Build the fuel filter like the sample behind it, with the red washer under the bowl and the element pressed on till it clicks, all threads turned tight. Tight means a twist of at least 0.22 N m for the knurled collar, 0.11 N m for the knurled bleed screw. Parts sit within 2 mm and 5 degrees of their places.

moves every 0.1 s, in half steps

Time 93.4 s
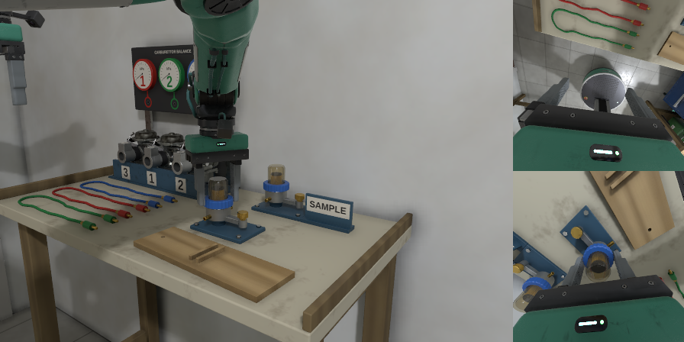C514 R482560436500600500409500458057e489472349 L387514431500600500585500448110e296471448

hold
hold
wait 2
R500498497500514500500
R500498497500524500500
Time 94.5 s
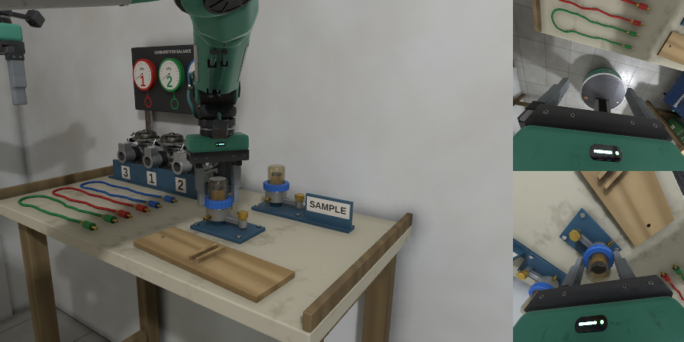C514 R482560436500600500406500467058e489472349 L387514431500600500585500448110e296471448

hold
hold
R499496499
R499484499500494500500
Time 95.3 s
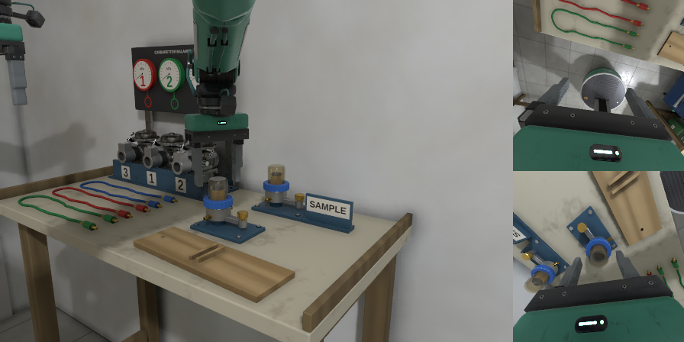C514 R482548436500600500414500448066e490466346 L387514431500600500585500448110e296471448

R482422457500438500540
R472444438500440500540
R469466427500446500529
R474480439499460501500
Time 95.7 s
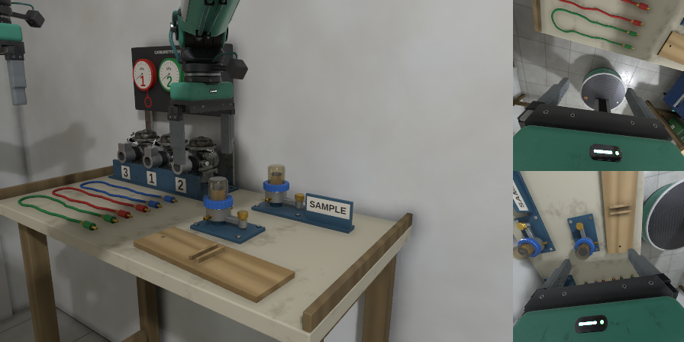C514 R477536424501600501445501416110e496458335 L387514431500600500585500448110e296471448

R482488460499474501500
R489494477499484501500
R494496486500492500500
hold
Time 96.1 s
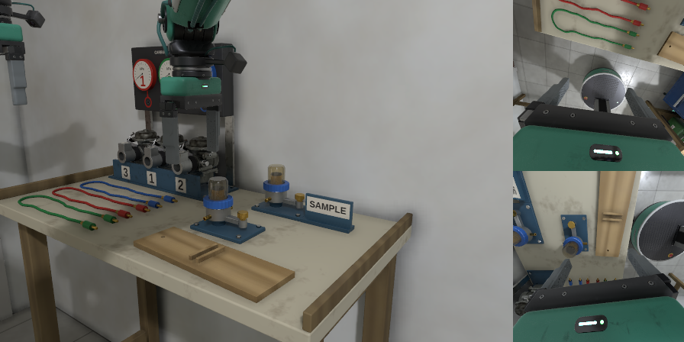C514 R474534418500600500458500409110e498457330 L387514431500600500585500448110e296471448

R498498496
hold
hold
hold
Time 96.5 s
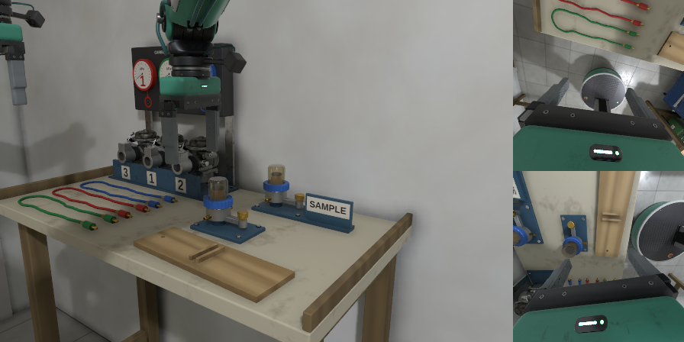C514 R474534418500600500458500409110e498457330 L387514431500600500585500448110e296471448

hold
hold
hold
hold
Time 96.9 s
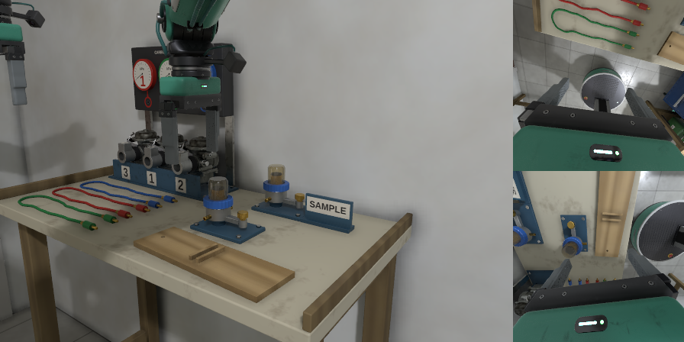C514 R474534418500600500457500409110e498457330 L387514431500600500585500448110e296471448

done
